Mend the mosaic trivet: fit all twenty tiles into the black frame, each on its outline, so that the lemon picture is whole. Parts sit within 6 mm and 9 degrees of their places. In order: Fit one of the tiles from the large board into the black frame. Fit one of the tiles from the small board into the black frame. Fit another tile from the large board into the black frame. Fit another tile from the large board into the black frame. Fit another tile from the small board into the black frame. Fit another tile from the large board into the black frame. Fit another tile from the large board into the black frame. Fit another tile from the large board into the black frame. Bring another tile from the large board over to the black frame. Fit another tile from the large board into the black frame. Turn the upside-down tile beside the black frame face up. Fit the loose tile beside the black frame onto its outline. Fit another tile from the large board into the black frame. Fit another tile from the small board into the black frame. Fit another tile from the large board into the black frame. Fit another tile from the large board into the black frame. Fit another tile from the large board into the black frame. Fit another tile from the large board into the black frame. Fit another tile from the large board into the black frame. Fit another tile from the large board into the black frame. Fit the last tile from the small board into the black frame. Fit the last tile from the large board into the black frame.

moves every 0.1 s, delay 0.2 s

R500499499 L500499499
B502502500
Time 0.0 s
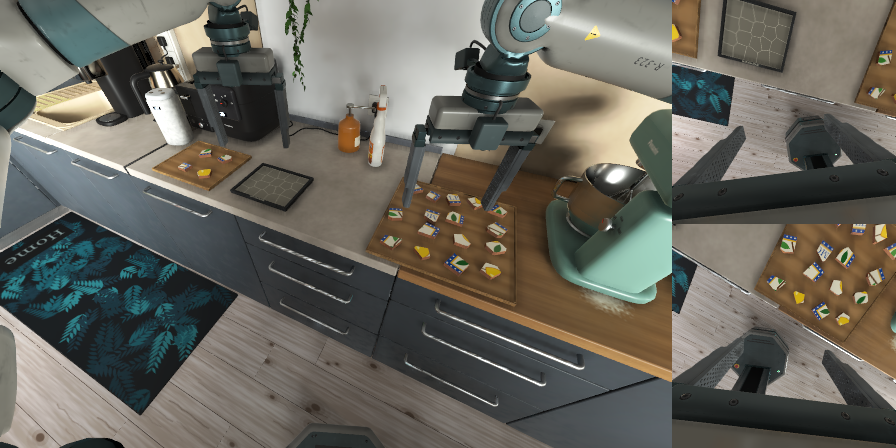C547 R553582334500600500600500494128e632533308 L461577379500600500600500494128e396529326 E503546

B506507498
B512515496
B519523495
R496500501 B525530494
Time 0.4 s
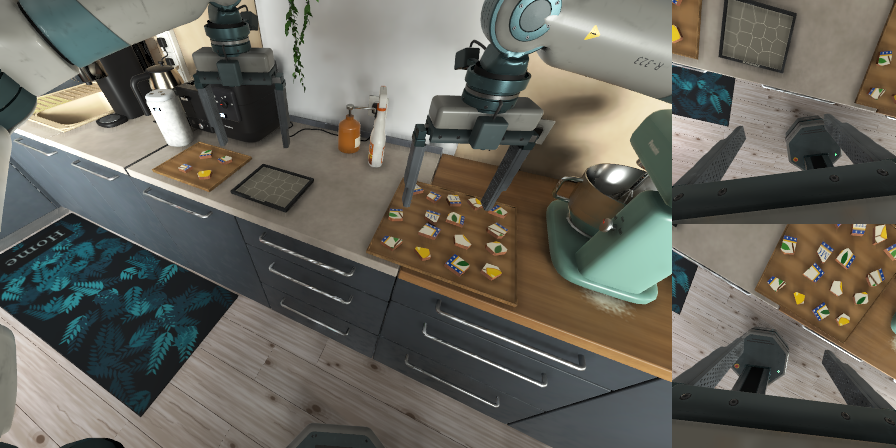C546 R553582335500600500600500494128e630534309 L460577379500600500600500494128e395529327 E503546

B530536492
B535541490
B539546489
B543550489
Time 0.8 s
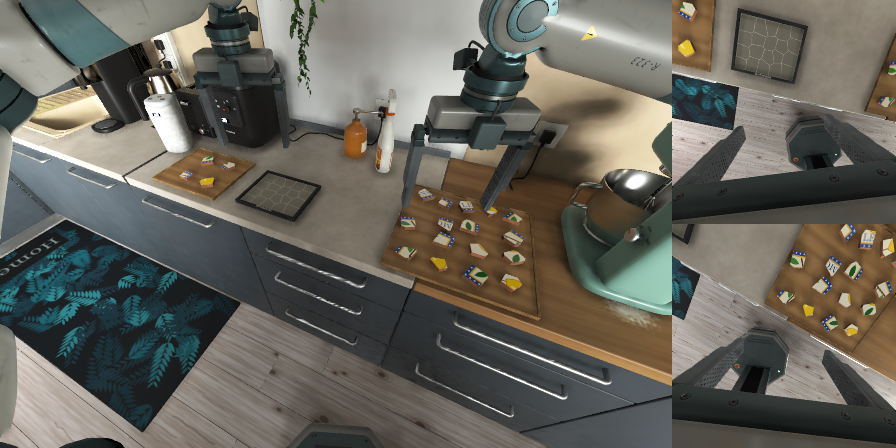C547 R553582335500600500600500494128e631534308 L460577379500600500600500494128e396529327 E503546

B545553488
B547555488
B547556487
B547555488
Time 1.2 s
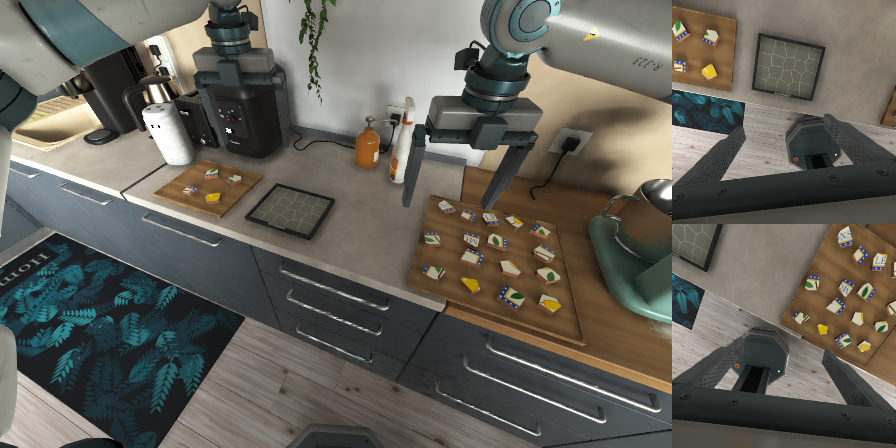C547 R553582335500600500600500494128e631534308 L461577379500600500600500494128e396529327 E503546

B546554488
B544552488
B541549488
B537544490
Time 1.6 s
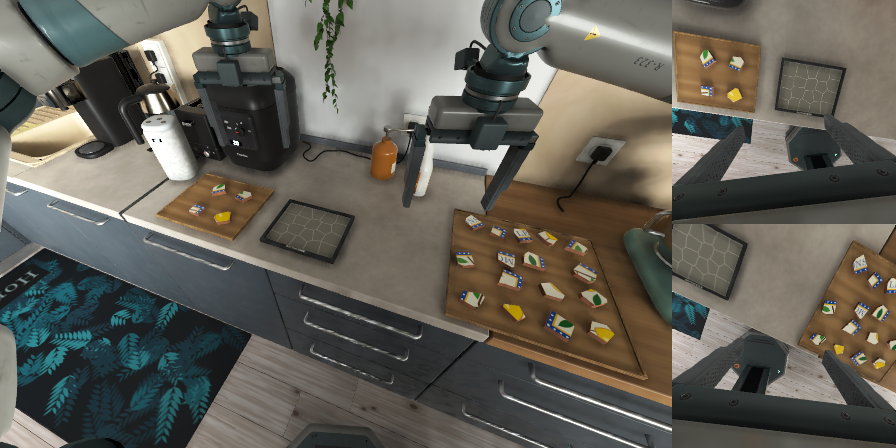C547 R553582334500600500600500494128e632533308 L461577379500600500600500494128e397529326 E503546

B533539492
B528533493
L502498497 B523527494
B516519495
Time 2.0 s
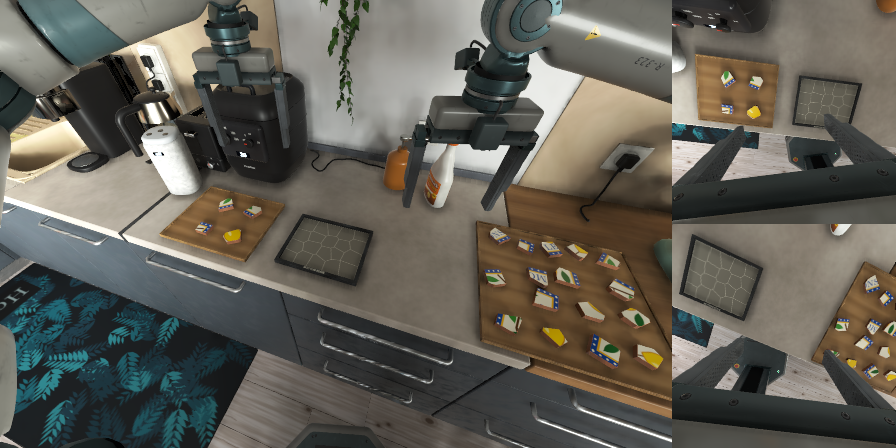C547 R554582334500600500600500494128e632533307 L461577379500600500600500494128e397529326 E503546

B510512497
hold
hold
hold
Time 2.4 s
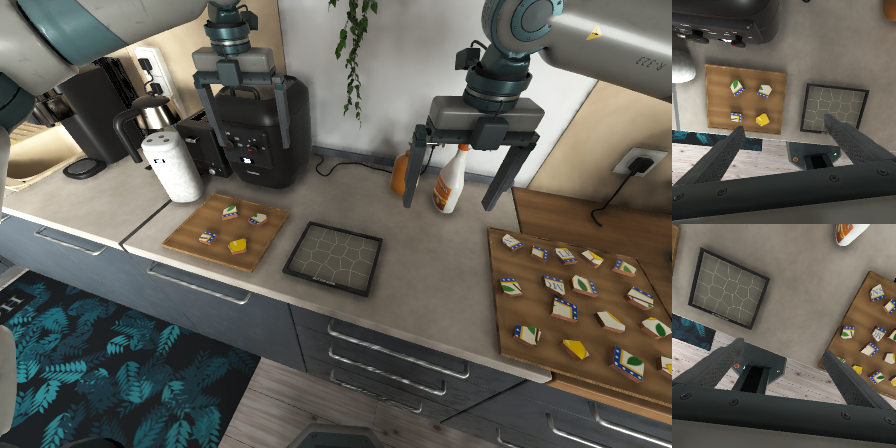C547 R554582334500600500600500494128e633533306 L461578378500600500600500494128e397529325 E503546

hold
hold
hold
hold
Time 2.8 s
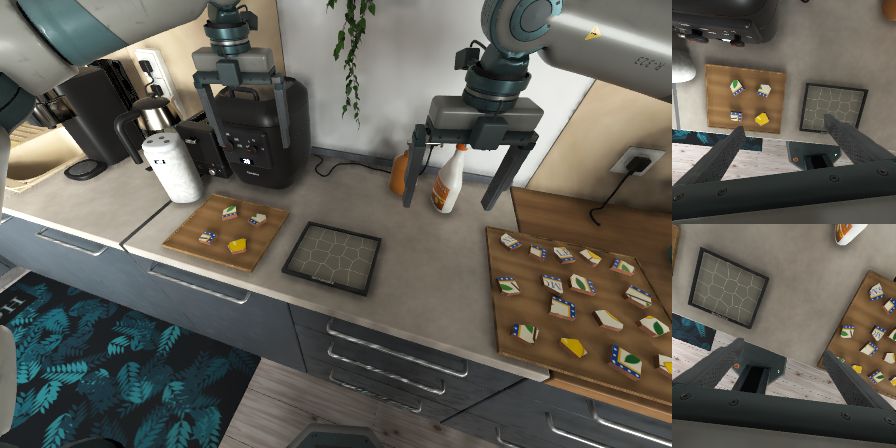C547 R553582334500600500600500494128e631533308 L460577379500600500600500494128e396529326 E503546

hold
hold
hold
hold
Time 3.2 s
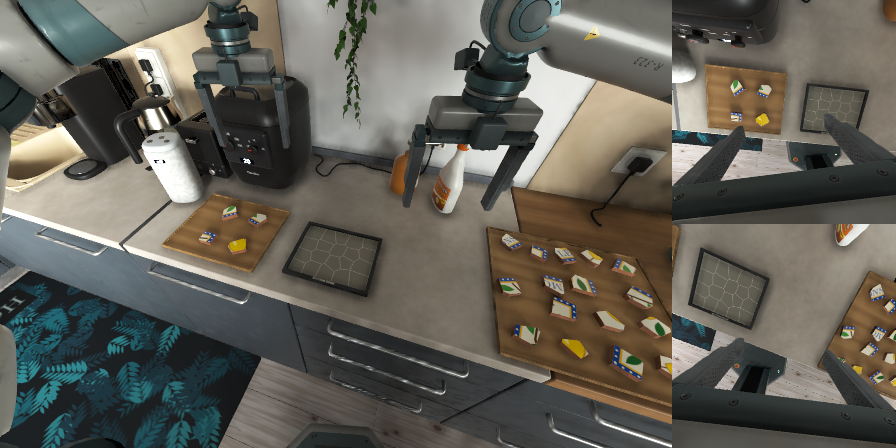C547 R553582334500600500600500494128e632533308 L461577379500600500600500494128e396529326 E503546

hold
E492500
E476500
E461501
E461501
hold
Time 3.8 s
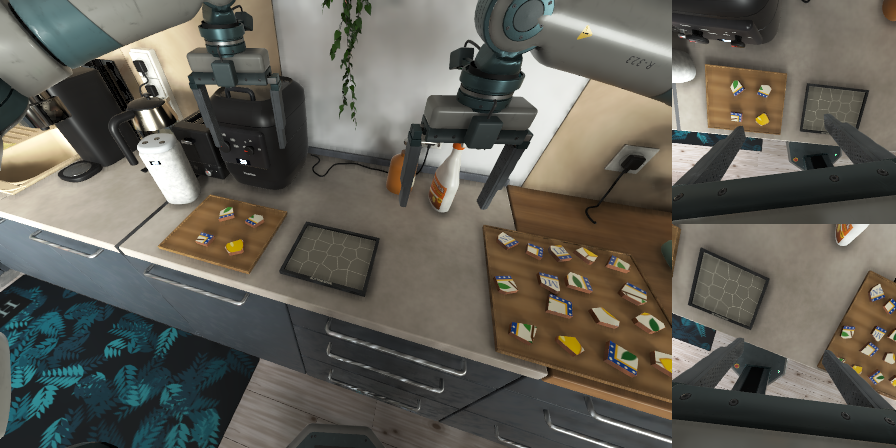C547 R548582336500600500600500499128e628533314 L453577377500600500600500499128e392529321 E501546

hold
hold
hold
hold
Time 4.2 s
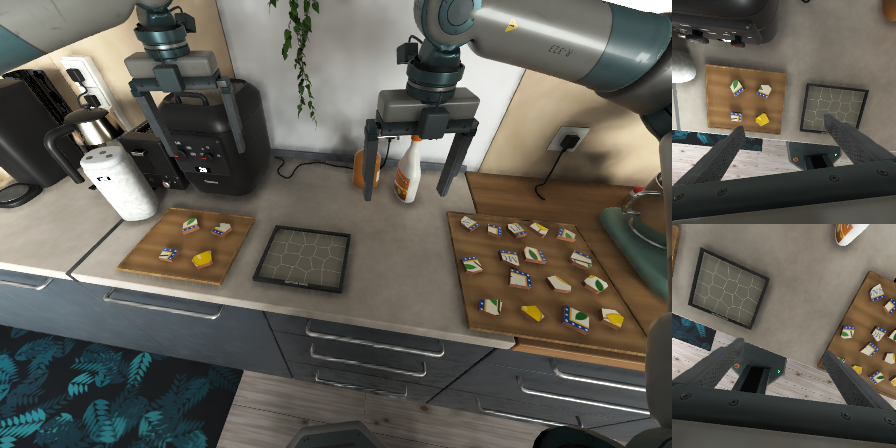C547 R536582341500600500600500510128e617533327 L437577370500600500600500510128e382529308 E494546

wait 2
R509498497500501500500 L500501499
R520497496500502500500 L499502500500501500500
R537495493500503500500 L499505501500502500500
R551494492500505500500e543498469 L499507502500503500500
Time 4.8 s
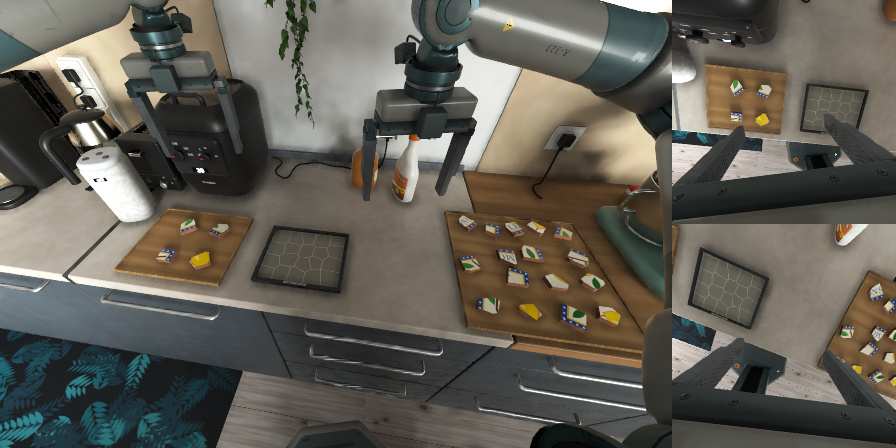C547 R538581340500600500600500509128e619534326 L436578370500600500599500510128e382529307 E494546

R564492489500506500500e553494457 L498510503500504500500
R572491488500507500500e557498450 L497511504500505500500
R576490487500507500500e556506447 L496512504500505500500
R578491487500507500500 L496512505501505500500
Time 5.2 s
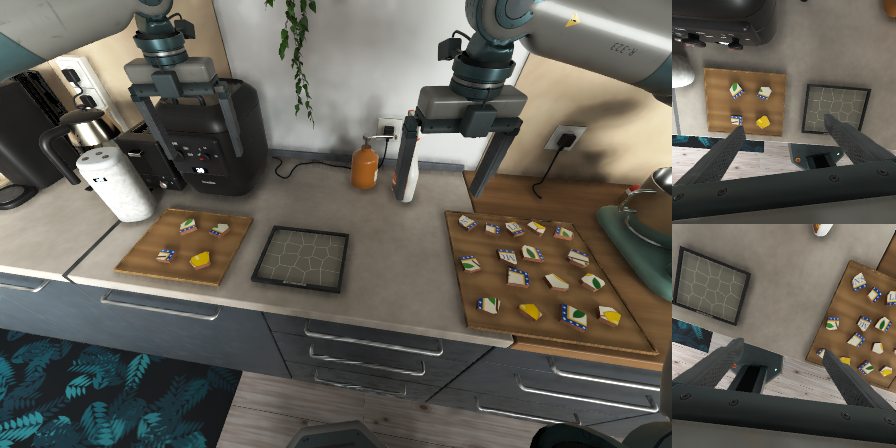C547 R556579338500600500600500503128e635533313 L436581371500600500600500506128e381531308 E494546

R578491488500507499500 L496513505501505500500
R578491488500507499500 L496513505501505500500
R578491488500507499500 L496513504500505500500
R576490488500507499500 L496512504500505500500
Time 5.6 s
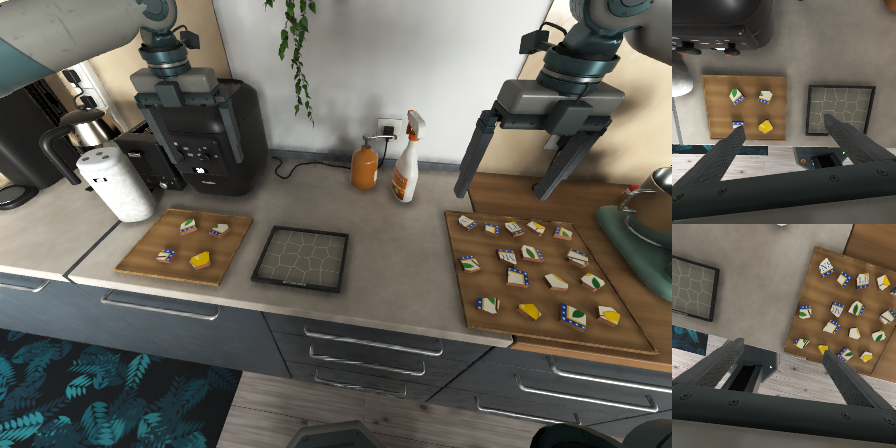C547 R582577334499600500600501495128e652538295 L434585373500600500600500500128e381534308 E494546

R571491488500507499500e526513452 L496511504500504500500
R565492489500506499500e520510458 L497510504500504500500
R556493490500506499500e516505462 L497509503500503500500
R546494492500505499500e511501470 L497507502500503500500
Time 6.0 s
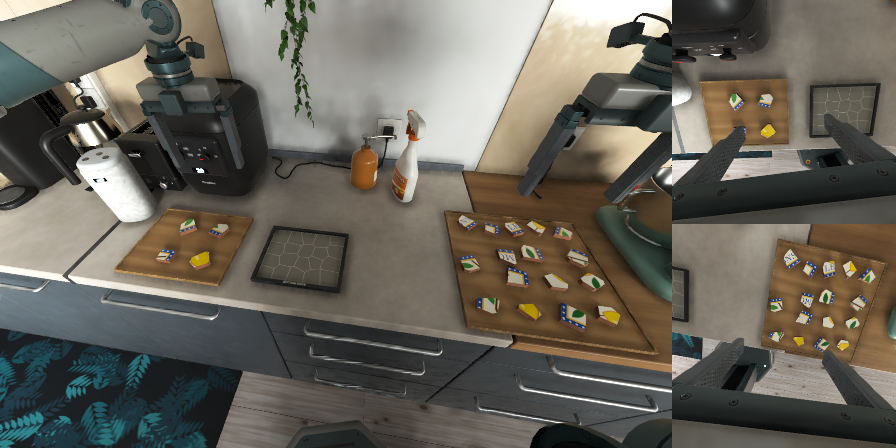C547 R606574331499600500599501488128e662543277 L433589375500600500600500495128e381537309 E494546

R536495494500504499500e508497475 L497506502
R531495494500503499500e505494480 L497505501500502500500
R528495495e505495481 L498504501
R527495495500502499500e504495483 L498504501501502500500
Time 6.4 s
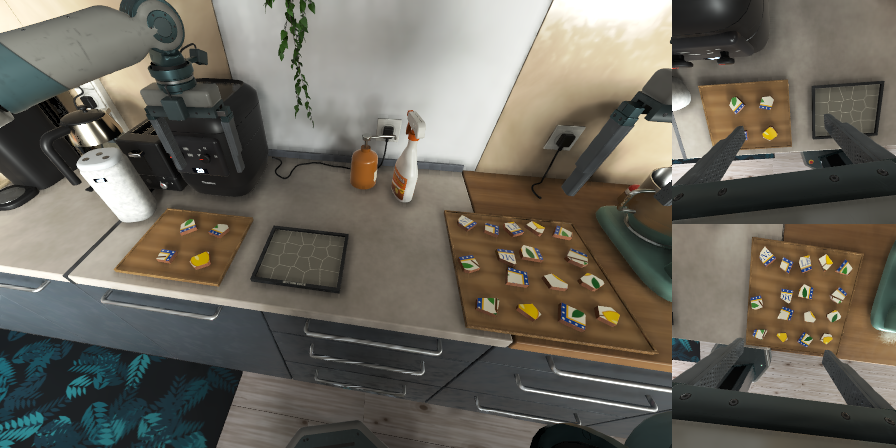C547 R620573329499600500598501483128e666543267 L433592376500600500600500492128e381538310 E494546

R526496495500503499500e503494485 L498503501
R523496495e503496486 L498503500500502500500
R517497496e502496490 L498502500
R510498497500501500500e501497494 L498502499500501500500
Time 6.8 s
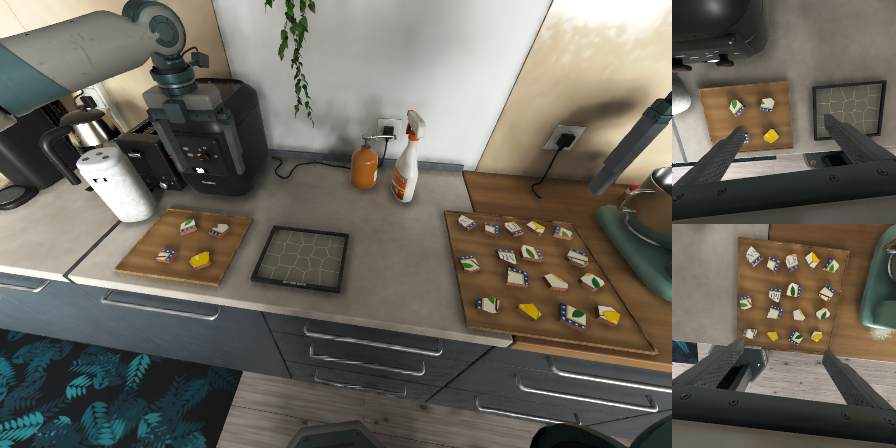C547 R629572328500600500598500480128e667542261 L432593377500600500600500490128e381539310 E494546

hold
R501498498
hold
hold
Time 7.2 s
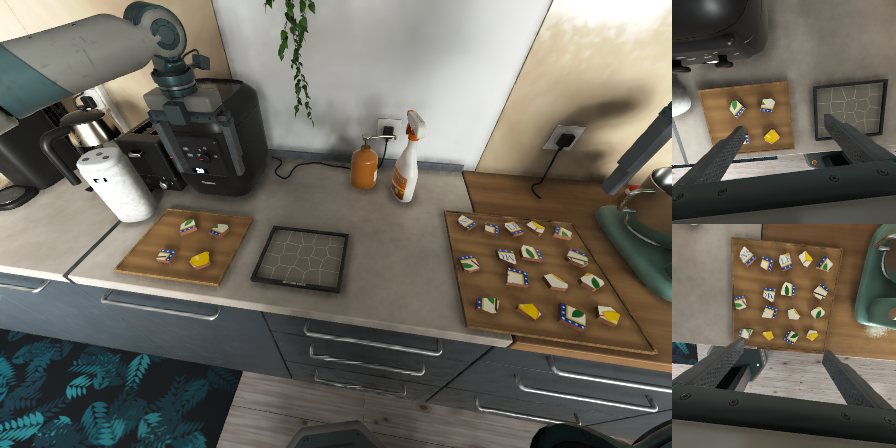C547 R632571327500600500598500479128e667542260 L432594377500600500599500489128e381539310 E494546

R499499499
R499499499
hold
R498498498
L498498498
R498497497
R498498498
L499499498
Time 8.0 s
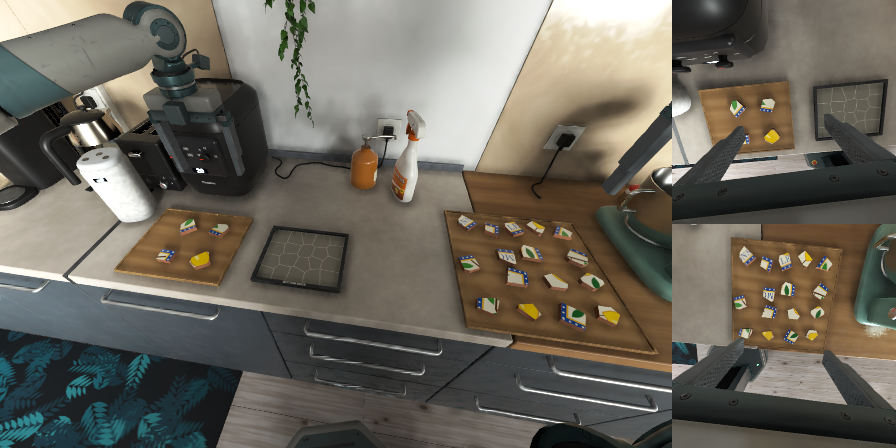C547 R632571327500600500598500479128e667542260 L432594377500600500599500489128e380539310 E494546

hold
hold
R500507497500501500500 L494505496500506500500
R501518494500503500486 L488512492500513500483
R502534491500505500500 L477524487500524500500
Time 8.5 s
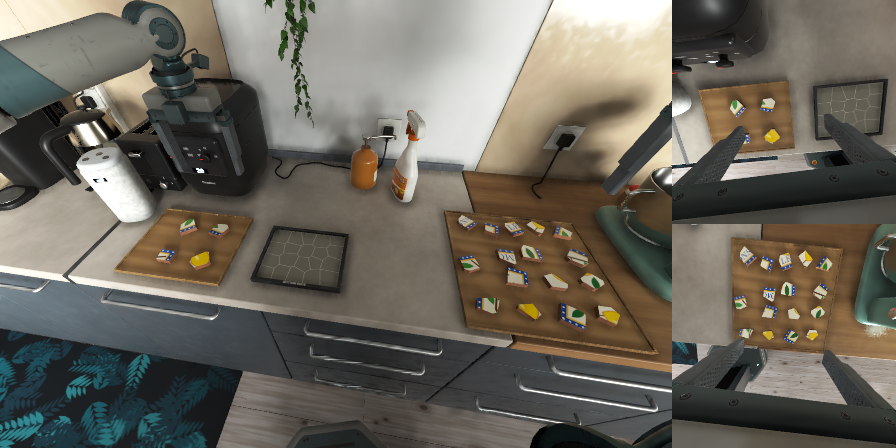C547 R632571327500600500598500479128e667542259 L432594377500600500599500488128e380539309 E494546

R503548488501508500483 L469533483500533500466
R504561485500509500500 L462542479500541500500e469524476
R505569482500511500486e505545474 L457547476500547500460e467526471
R505573482500511500500e503542470 L455550474500550500484e467526469
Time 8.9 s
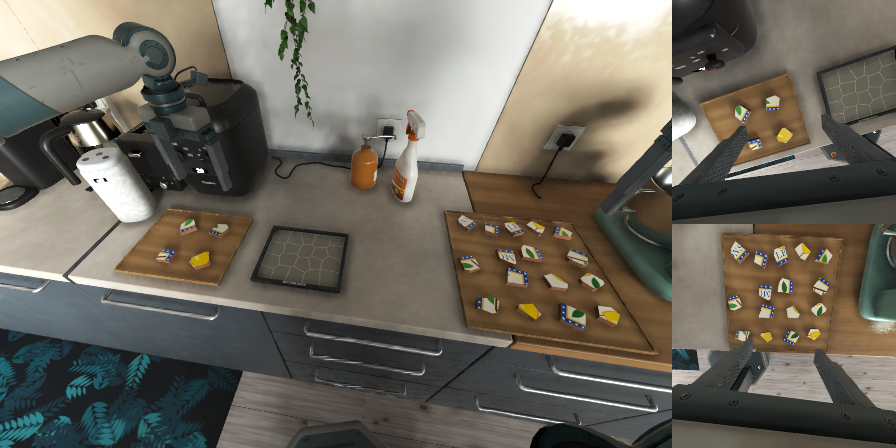C547 R633586324500600500596500471099e669554255 L423603372500600500590500456094e372545304 E494546

R506576481500512499486e502539467 L453551474500552500481e467527467
R507579480500512500500e500539465 L453552474500552500500e469526467
R506575481501511500486 L453551474500552500483
R506571483501511500500e498520470 L456548475500549500500
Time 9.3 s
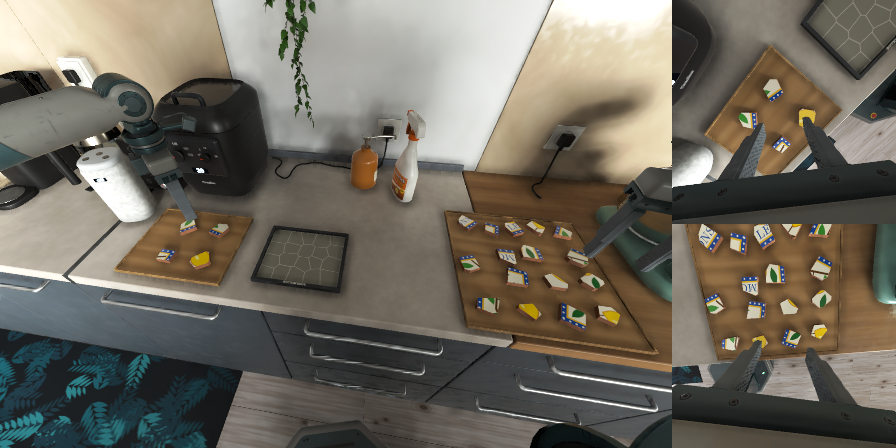C547 R635611318500600500591500459071e670568245 L408620364500600500551500414061e361554293 E494546

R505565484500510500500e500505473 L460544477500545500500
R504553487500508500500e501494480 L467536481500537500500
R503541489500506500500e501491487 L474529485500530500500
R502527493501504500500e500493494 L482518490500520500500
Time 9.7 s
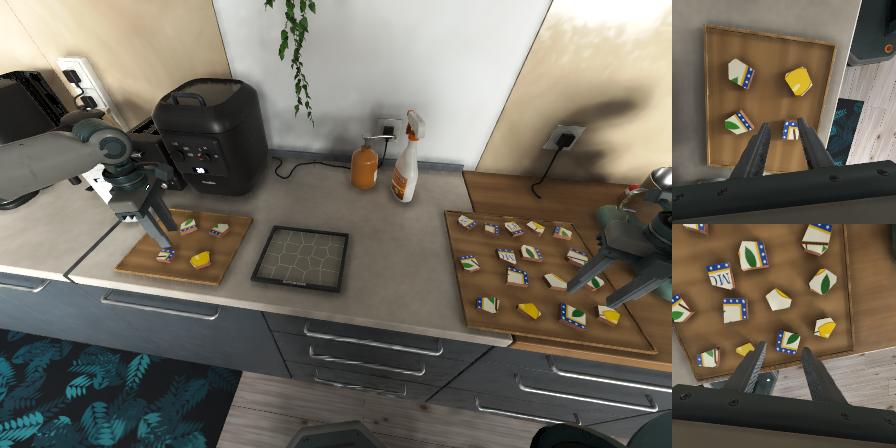C547 R637633314500600499586500449057e670572235 L395636357500600500501500400044e354560283 E494546

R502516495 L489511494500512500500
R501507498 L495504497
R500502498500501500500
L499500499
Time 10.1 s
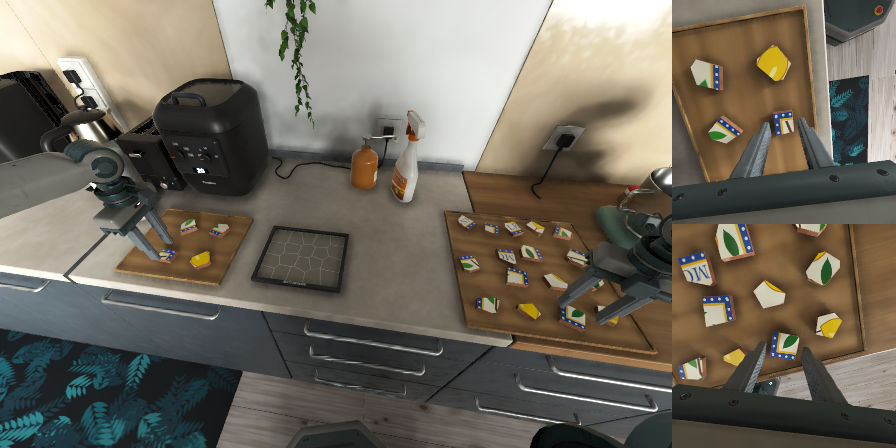C547 R638641312500600500584500446057e670571233 L390641355500600500483500401044e352562280 E494546

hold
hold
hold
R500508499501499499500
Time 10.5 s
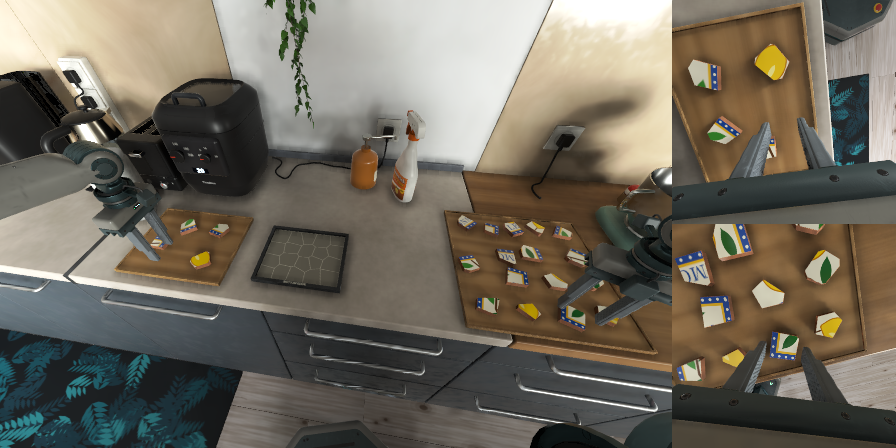C547 R638641312500600500584500445057e670571233 L390641355500600500483500402044e352562279 E494546

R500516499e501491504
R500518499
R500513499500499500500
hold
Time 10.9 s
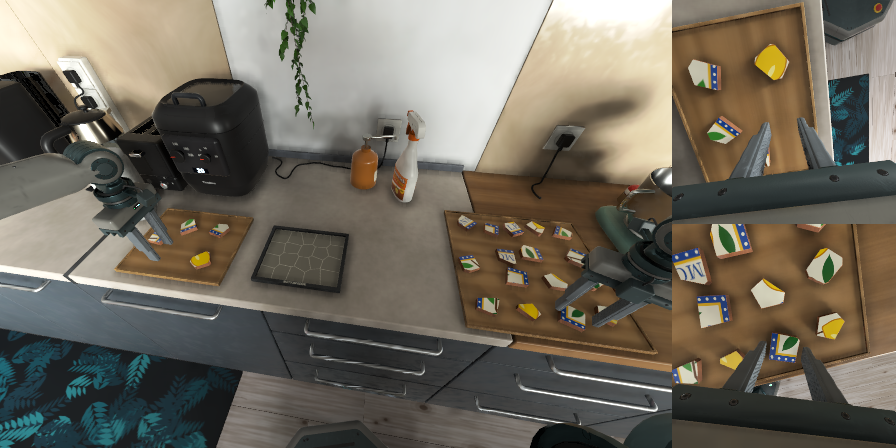C547 R638645312500600500584500446057e670569233 L390641355500600500483500402044e352562279 E494546

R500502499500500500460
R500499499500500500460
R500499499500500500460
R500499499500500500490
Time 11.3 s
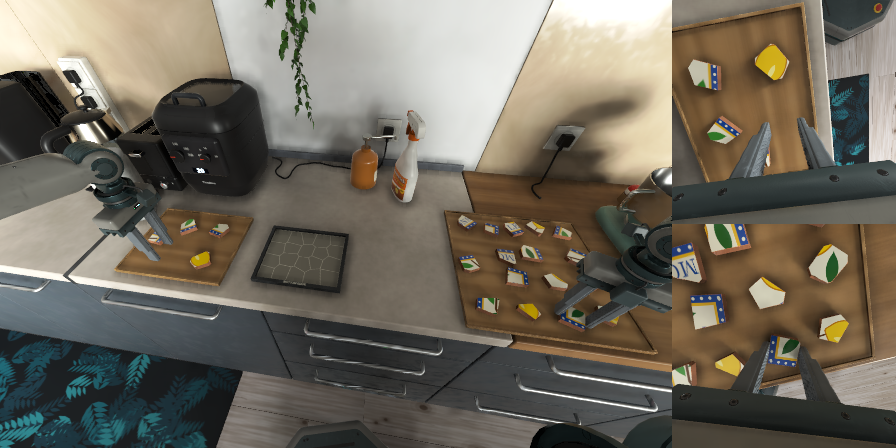C547 R638647312500600500585500447046e670569234 L390641355500600500483500402044e352562279 E494546

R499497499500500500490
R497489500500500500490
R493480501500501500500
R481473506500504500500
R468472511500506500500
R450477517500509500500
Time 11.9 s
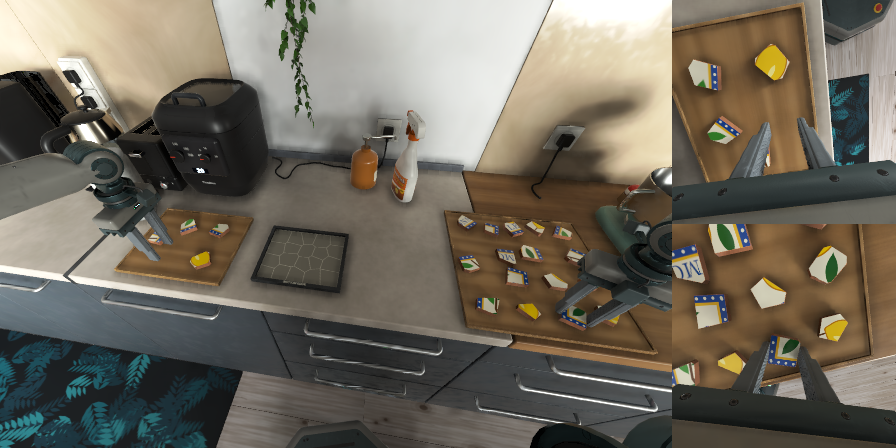C547 R637643312500600500584500446046e670568235 L390641355500600500483500402044e352562279 E494546

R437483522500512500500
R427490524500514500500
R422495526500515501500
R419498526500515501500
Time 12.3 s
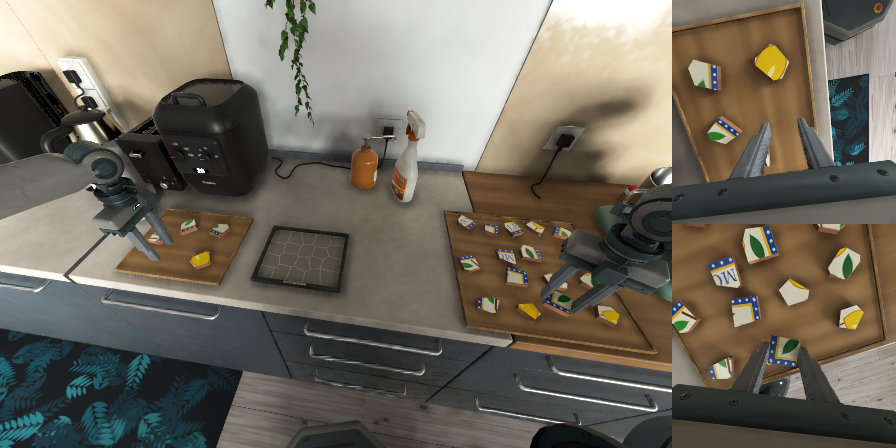C547 R621636318501600500578499437046e670559253 L390641355500600500483500402044e352562280 E494546

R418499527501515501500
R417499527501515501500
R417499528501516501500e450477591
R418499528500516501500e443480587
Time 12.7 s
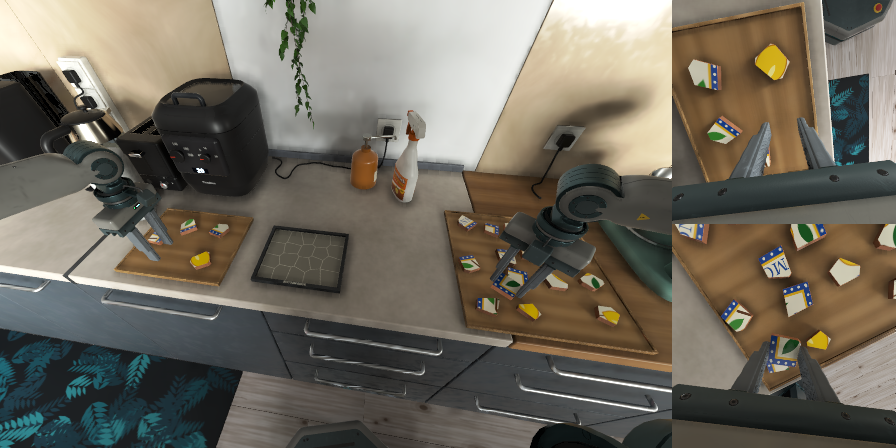C547 R595636327501600500566499425046e660550283 L390641355500600500483500402044e352562279 E494546

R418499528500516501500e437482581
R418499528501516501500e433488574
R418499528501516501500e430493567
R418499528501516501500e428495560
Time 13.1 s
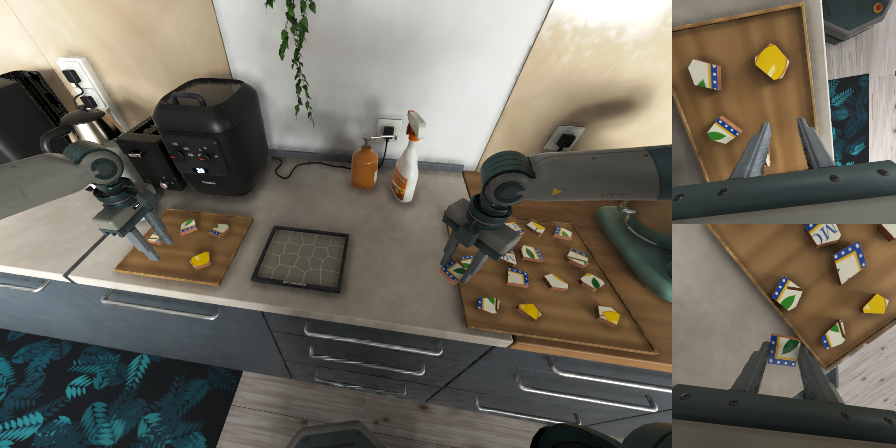C547 R568636337501600499551499414046e641543311 L390641354500600500483500402044e352562279 E494546

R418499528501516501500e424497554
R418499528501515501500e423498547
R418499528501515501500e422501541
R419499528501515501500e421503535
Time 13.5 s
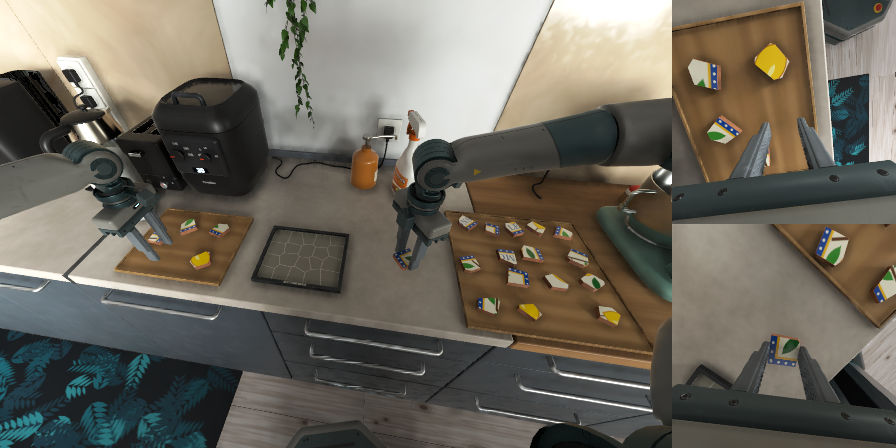C547 R541635346501600500534499406046e616541330 L390641354500600500483500402044e352562279 E494546

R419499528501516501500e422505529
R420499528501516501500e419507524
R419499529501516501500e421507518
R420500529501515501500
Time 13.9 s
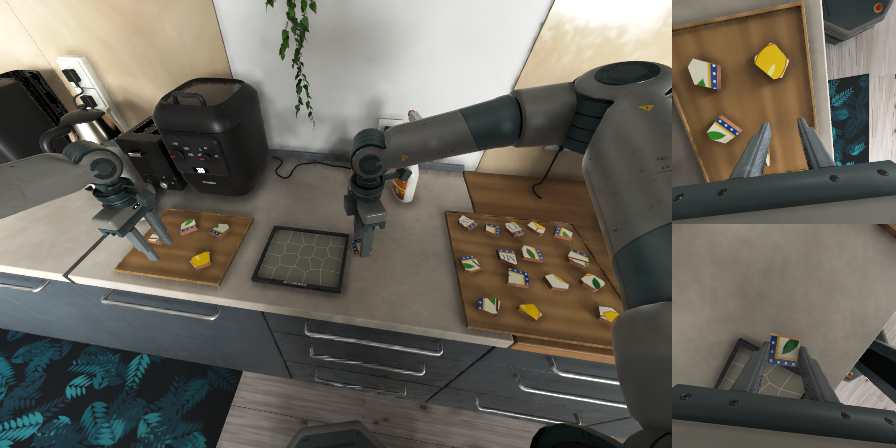C547 R515636355501600499517499402046e590542340 L390641354500600500483500402044e352562278 E494546

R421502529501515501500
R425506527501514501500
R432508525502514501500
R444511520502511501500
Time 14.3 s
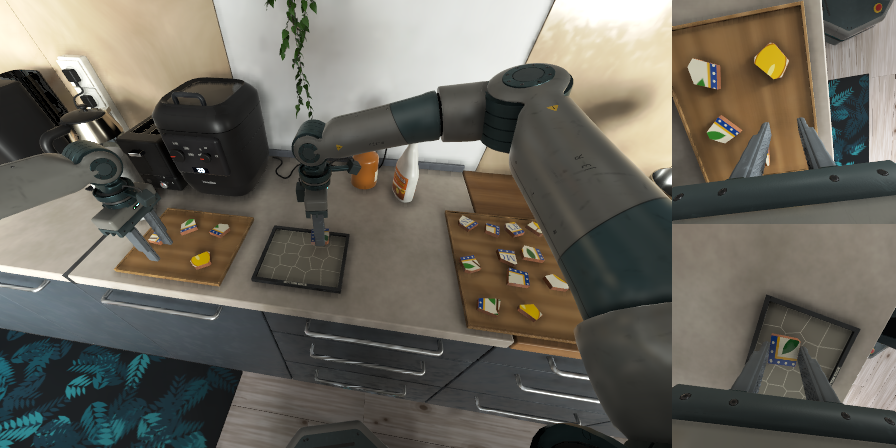C547 R488636365501600499500499400046e563546344 L390641354500600500483500402044e352562278 E494546

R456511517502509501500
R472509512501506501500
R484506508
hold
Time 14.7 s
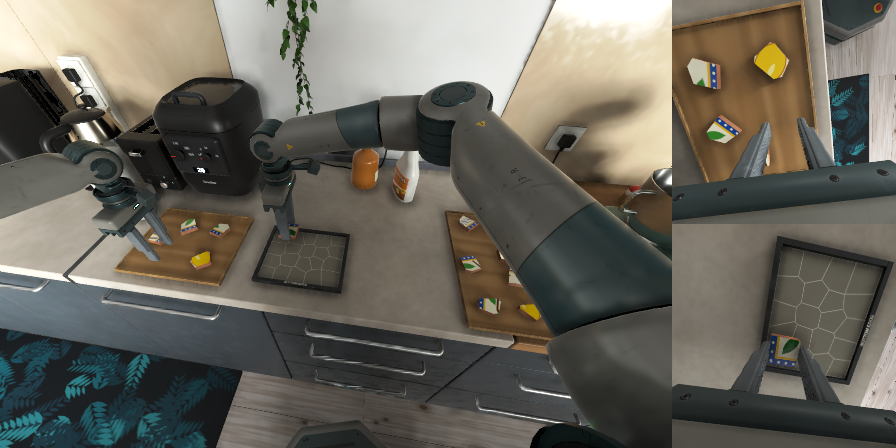C547 R469640371501600500487500401046e546552342 L391641354500600500483500402044e353562278 E494546

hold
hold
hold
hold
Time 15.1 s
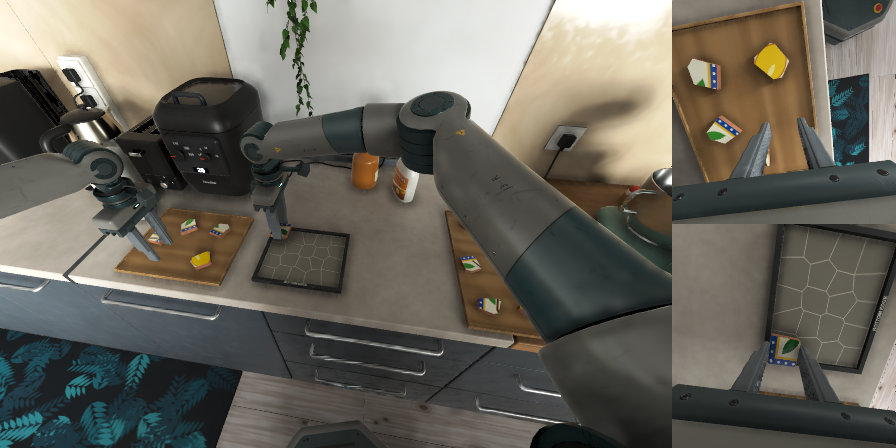C547 R466641373500600500485500401046e543553342 L391641354500600500483500402044e353562279 E494546

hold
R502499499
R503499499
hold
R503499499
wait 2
